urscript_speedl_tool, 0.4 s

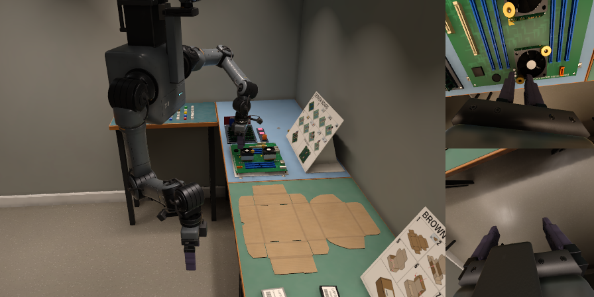R -101 798 881, 0 100 0, -4 0 -100, 94. L 81 811 1663, 0 100 0, -25 0 -97, 23. Base. Camera 897, -1 45 90, 100 1 0

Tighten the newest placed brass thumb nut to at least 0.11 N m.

speedl(in_tool([0.000, 0.000, 0.000, 0.00, 0.00, 0.00]), a=5) # right
rq_move(0) # right
speedl(in_tool([-0.001, -0.001, 0.001, 0.00, 0.00, -2.22]), a=5) # left
rq_move(193) # left
set_base([0.000, 0.000, 0.000])
